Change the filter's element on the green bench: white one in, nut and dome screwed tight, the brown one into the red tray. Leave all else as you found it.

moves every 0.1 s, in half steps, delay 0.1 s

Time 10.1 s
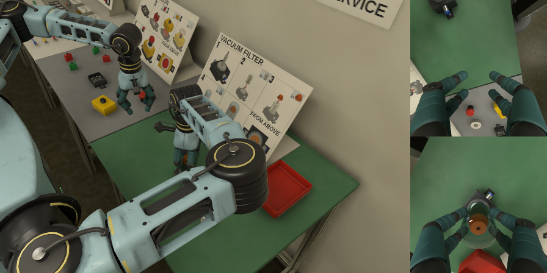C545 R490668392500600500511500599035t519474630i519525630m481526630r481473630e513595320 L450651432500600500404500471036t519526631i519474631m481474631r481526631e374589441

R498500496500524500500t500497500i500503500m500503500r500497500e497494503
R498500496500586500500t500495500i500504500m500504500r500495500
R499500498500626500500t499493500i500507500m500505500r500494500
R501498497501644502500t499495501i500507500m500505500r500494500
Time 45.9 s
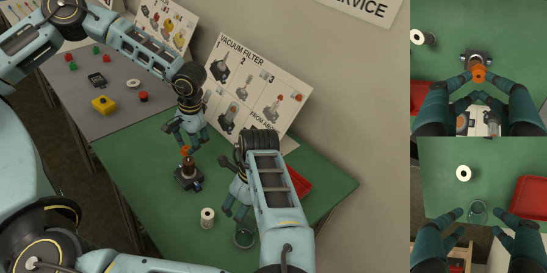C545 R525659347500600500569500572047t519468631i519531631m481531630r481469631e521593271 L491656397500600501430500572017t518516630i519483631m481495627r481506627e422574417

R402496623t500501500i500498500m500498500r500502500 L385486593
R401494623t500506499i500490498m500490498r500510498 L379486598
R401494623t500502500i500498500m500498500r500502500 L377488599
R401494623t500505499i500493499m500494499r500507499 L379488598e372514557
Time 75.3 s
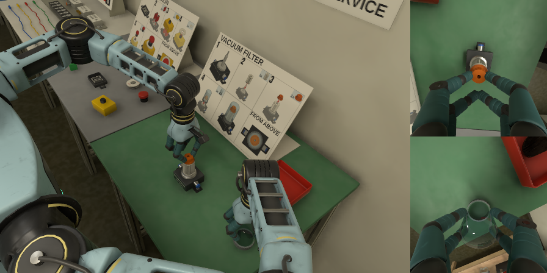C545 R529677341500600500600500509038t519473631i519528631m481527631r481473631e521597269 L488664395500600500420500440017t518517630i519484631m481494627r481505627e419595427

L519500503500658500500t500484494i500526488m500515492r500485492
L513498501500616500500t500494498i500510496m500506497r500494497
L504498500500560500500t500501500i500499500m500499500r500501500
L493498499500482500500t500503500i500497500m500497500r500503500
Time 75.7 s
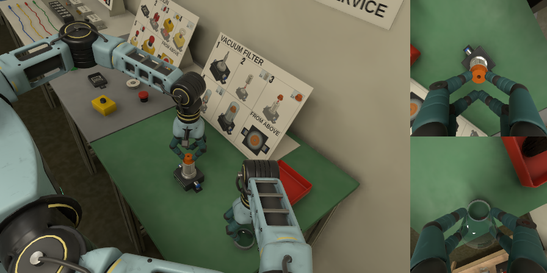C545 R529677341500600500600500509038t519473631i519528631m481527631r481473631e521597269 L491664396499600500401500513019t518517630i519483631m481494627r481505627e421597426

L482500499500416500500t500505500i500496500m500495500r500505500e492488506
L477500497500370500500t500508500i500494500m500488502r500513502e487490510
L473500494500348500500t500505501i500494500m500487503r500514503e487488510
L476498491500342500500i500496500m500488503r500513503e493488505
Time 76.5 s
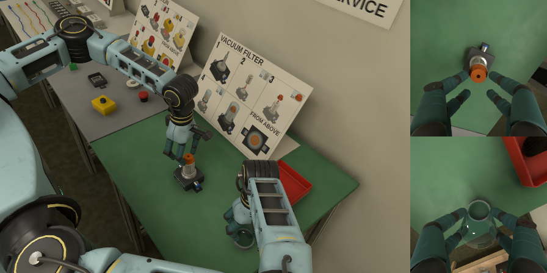C545 R529677341500600500600500509038t519473631i519528631m481527631r481473631e521597269 L486664393500600500459500409034t518525631i519475631m481477631r481523631e419594427

L496498476501338502500
L503500477501338502500
L508500477500338500500e520488481
L514500481500338500500
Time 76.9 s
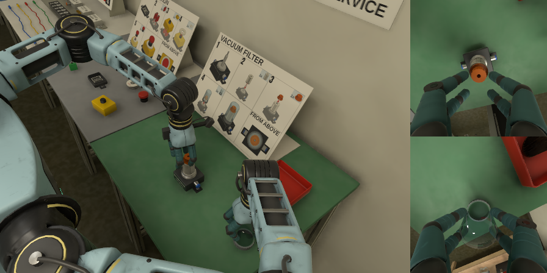C545 R529677341500600500600500509038t519473631i519528631m481527631r481473631e521597269 L486664389499600500544500410033t518525631i519476631m481476631r481524631e420593426

L515498485500338500500
L519498488500340500500
L521498493500340500500
L522498499500340500500
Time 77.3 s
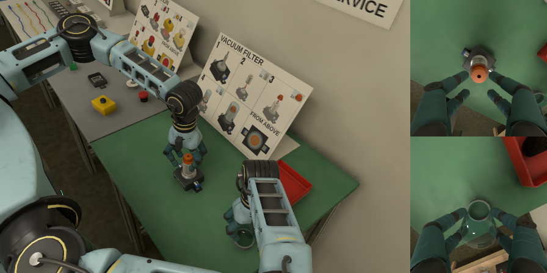C545 R529677341500600500600500509038t519473631i519528631m481527631r481473631e521597269 L489664387500600500594500466033t518525631i519476631m481476631r481524631e423591423

L521498504500338500500
L520498511500338500500
L517498514500338500500
L512500519500338500500e510486487
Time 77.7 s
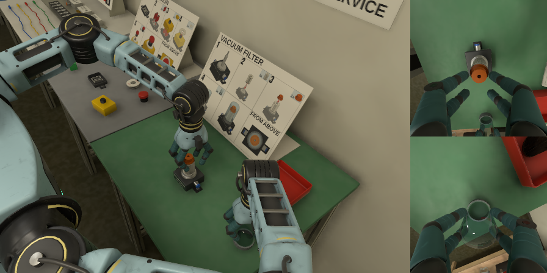C545 R529677341500600500600500509038t519473631i519528631m481527631r481473631e521597269 L493664388500600499580501559033t518525631i519476631m481476631r481524631e425591420

L509500520501344502500t500495500i500505500m500505500r500496500
L505498517500380500500t500489500i500506500r500490500
L501498513500424500500t500495500m500505500
L499498507502464499500t500494500i500506500m500505500r500496500
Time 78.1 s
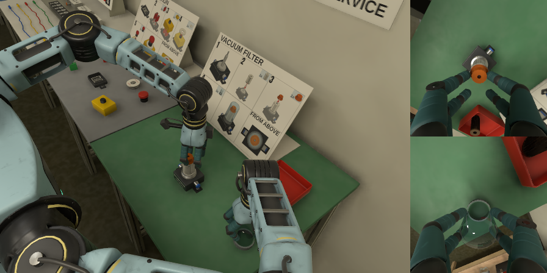C545 R529677341500600500600500509038t519473631i519528631m481527631r481473631e521597269 L495664391500600499516501599024t518519631i519480631m481479631r481519631e426588419

Lt500500499i500506500m500505500r500497500
Lt500496499i500504499m500504499r500497499
L497498499500498500500t500489495i500516493m500515494r500485494
Lt500481492i500526487m500524488r500475488
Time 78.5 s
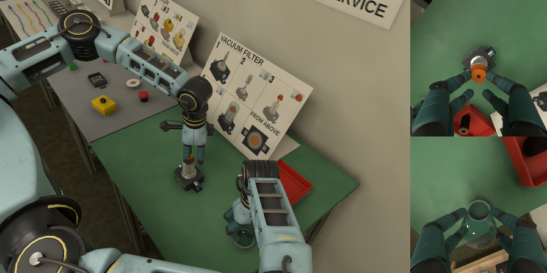C545 R529677341500600500600500509038t519473631i519528631m481527631r481473631e521597269 L495664391500600500505500600020t518518631i519482632m481484631r481514631e426588418

Lt500478490i500530484m500526486r500474485
R496494502500498500500 L496498500500506500500m500518490r500482490
R497474499500482500500 L494498492500544500500t501480491i500529485m500516490
R497450499500460500500 L491498484500592500500t501481492i500528486m500515491r500485491
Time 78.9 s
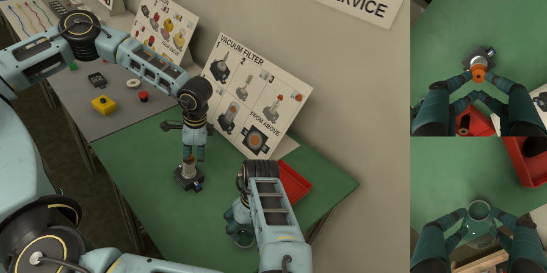C545 R529677341500600500600500509038t519473631i519528631m481527631r481473631e521597269 L495664391500600500505500600017t518516630i519483631m481494627r481504627e426588418

R497428499500442500500e495472489 L487498480500634500500t500482493i500527487m500515492r500485492
R496416500500432500500t500509498i501485496m501487497r501514496 L482498479499654498500i500526487m500514493r500486492
R496410500500428500500t500510497i501483495m501485496r501516495 L477498482499662498500
R496408500500426500500t500512497i501481494m501483495r501518494 L474498485499662498500t500483493i500525488m500513493r500487493
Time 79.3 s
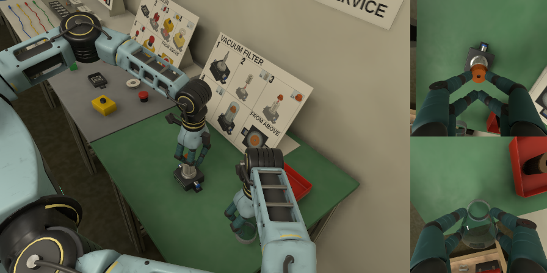C545 R529666341500600500592500538038t519473631i519527631m481527631r481473631e520594267 L494664388500600500568500574017t518517631i519483631m481493627r481504627e426589419

R496408500500426500500i501481494 L472498490500662500500i500524488m500512493
R496410502499428498500r501517495 L470498496500664500500t500484494i500524489m500512494r500488494
R496422502499438498500i501481494m501483495r501517495 L470498502500664500500i500523489
R496440500497452499500 L471498508500664500500m500511494
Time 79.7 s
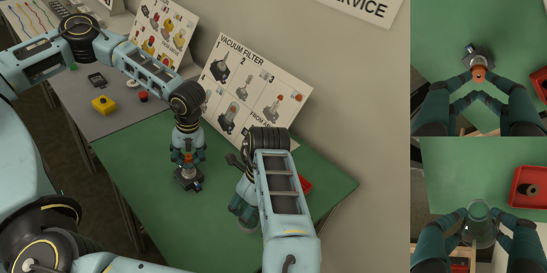C545 R529654341500600501574500568038t519474630i519527631m481527631r481474630e519591265 L491664387500600500600500505017t518517631i519483631m481493627r481504627e424591421

R497462499498470501500 L475498513500662500500
L477498517500662500500t500484494i500522490m500511495r500489494e483504516
Rt499509498i501484495m501486496r501514496 L483498521499662498500t500485494m500510495r500490495
Rt499507499i501487497m501489498r501511497 L486498523499664498500
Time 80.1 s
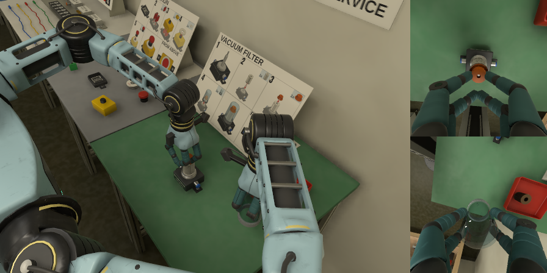C545 R529646341500600500557500582038t519474630i519527631m481527631r481474630e519589265 L487664388500600500567500426017t518517631i519483631m481493627r481504627e421593425

Ri501487497m501489498r501511497 L493498525500664500500i500521490
Ri501487497m501489498r501511497 L498498525500664500500
Rm501489497r501511497 L504498524500664500500
L508498523499664498500
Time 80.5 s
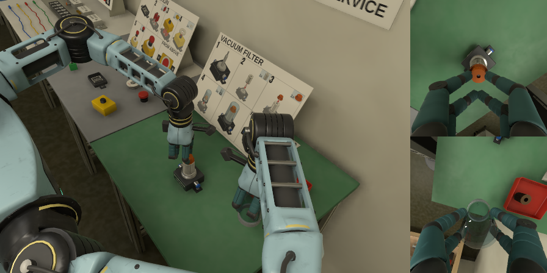C545 R529646341500600500557500582039t518473631i519528631m481527631r481473630e519589265 L486664393499600500474500403018t518516631i519483631m481493628r481504627e419594427

L512498519499664498500
L517498514499664498500
L519498509500664500500e514504487
Re501494506 L519498505499658498500t500489496i500518493m500508496r500492496
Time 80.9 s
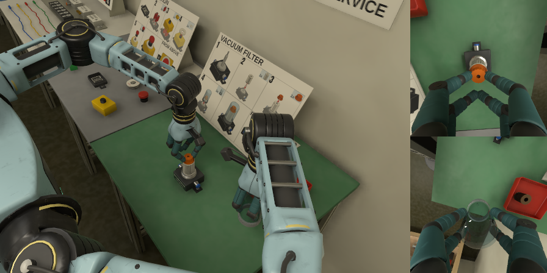C545 R529646341500600500557500582039t518473631i519528631m481527631r481473630e519589265 L489664396500600499409499459018t518516631i519483631m481493628r481504627e419597427

L513498501499616498500t500496499i500507498m500503499r500497499
L506498499499562498500t500501500i500499500m500499500r500501500
L493498499500484500500t500503500i500497500m500497500r500503500
L484498498500420500500t500505500i500496500m500495500r500505500
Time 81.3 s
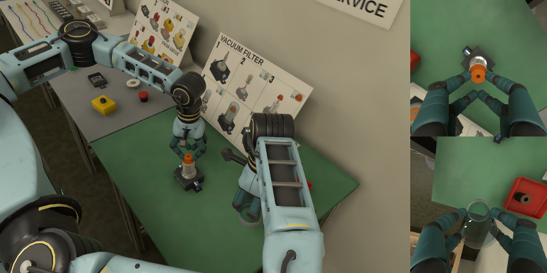C545 R529646341500600500557500582039t518473631i519528631m481527631r481473630e519588265 L491664396500600499401500516021t518517631i519481631m481492628r481506628e421596425

R496498502 L477498497500376500500t500509500i500493500m500489502r500514502
L476500495500358500500t500506500m500488502r500515502
L476500491501350502500t500503500i500497500m500489503r500513503
L478500485501348502500m500492502r500508502
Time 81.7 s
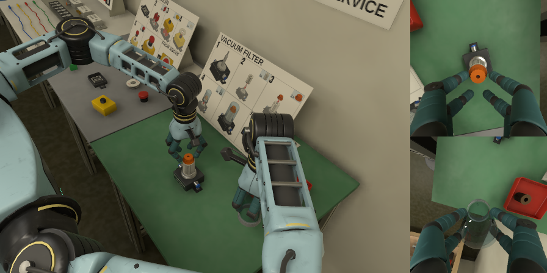C545 R529646341500600500557500582039t518473631i519528631m481527631r481473630e519588265 L489664395500600499406500465033t518525631i519476631m481484629r481515629e419596427

L481498482501348502500r500505501
L487498480500348500500
L491498478500348500500
L494498476500346500500
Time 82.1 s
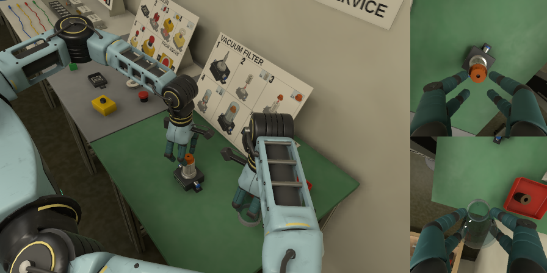C545 R529646341500600500557500582039t518473631i519528631m481527631r481473630e519588266 L486664393500600500472500404034t518525631i519475631m481476631r481524631e419594427

L500498476500346500500
L505500476500346500500
L508500479500348500500e522488480
L513500484501348502500
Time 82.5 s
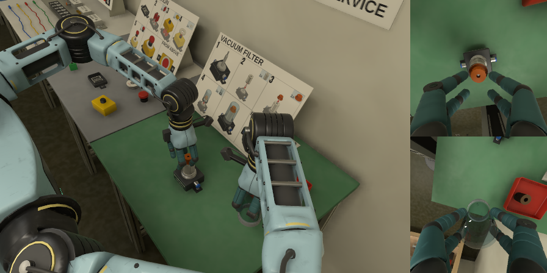C545 R529646341500600500557500582039t518473631i519528631m481527631r481473630e519588266 L487664389500600500552500415034t518525631i519475631m481476631r481524631e420594426

L517498488500348500500
L520498491500346500500
L520498496500346500500
L520498500500346500500
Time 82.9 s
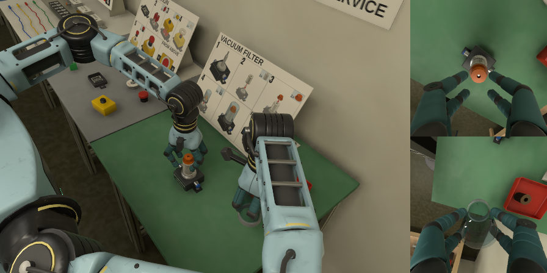C545 R529646341500600500557500582039t518473631i519528631m481527631r481473630e519588266 L490664387500600500598500481034t518525631i519475631m481476631r481524631e423592423

L519498505500348500500
L519498509500348500500
L517498514500348500500
L512500519500348500500e510486487
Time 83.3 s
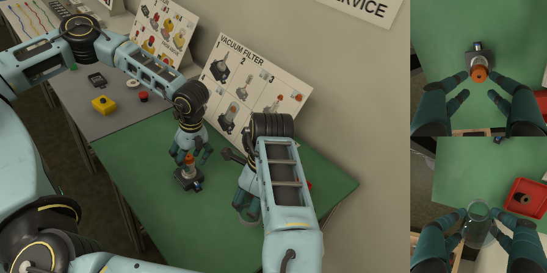C545 R529646341500600500557500582039t518473631i519528631m481527631r481473630e519588266 L493664388500600499581501559034t518525631i519475631m481476631r481524631e426591420

L509500520500348500500e508482488
L505498522500352500500t500496500i500506499m500505500r500496500e503482492
L501498517500386500500t500489500i500511499r500490500e499492498
L498498512500426500500t500490500i500508500m500505500
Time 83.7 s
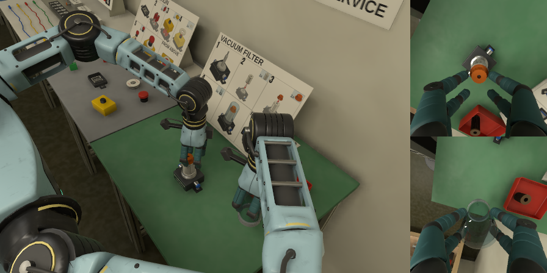C545 R529646341500600500557500582039t518473631i519528631m481527631r481473630e519588266 L495664391500600499512501599030t518523631i519477631m481478631r481523631e426588419

Lt500495500m500505500r500496500
Lt500501500i500499500m500505500r500496500
Lt500496499i500505499m500504499
Lt500487495i500517493m500514494r500485494
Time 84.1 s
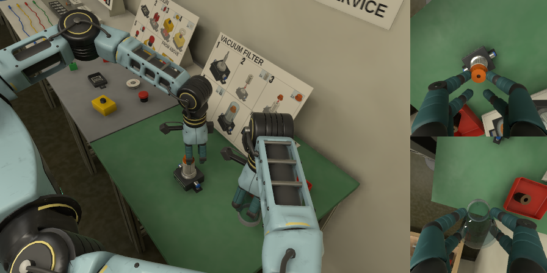C545 R529646341500600500557500582039t518473631i519528631m481527631r481473630e519588266 L495664392500600499489501599022t518519632i519481631m481483631r481516631e426588419

Lt500479491i500528486m500524487r500475487
L496498500500500500500t500477490i500531484m500526486r500474485
L496498500500504500500t500480491i500528486m500516491r500484491
L495498493500540500500m500514492r500486492
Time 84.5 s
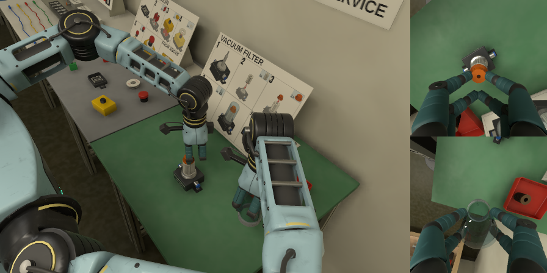C545 R529646341500600500557500582039t518473631i519528631m481527631r481473630e519588266 L495665392500600499489501599017t518516631i519483631m481494627r481504626e426588419

L494498485500584500500t501481492i500527487m500513493
L491498480500620500500t500482492i500526487r500487493
L489498479500640500500
L482498479499646498500
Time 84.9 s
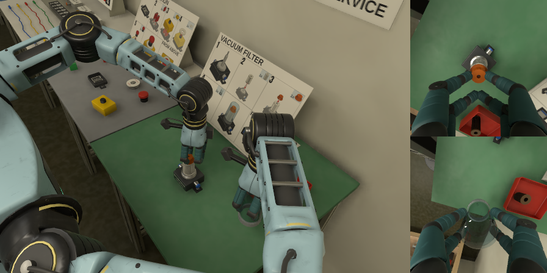C545 R529646341500600500557500582039t518473631i519528631m481527631r481473630e519588265 L495665390499600500532501595017t518517631i519483631m481494627r481505627e426589419

L479498483499650498500
L477498486499650498500
L474498490500650500500
L473498494500648500500
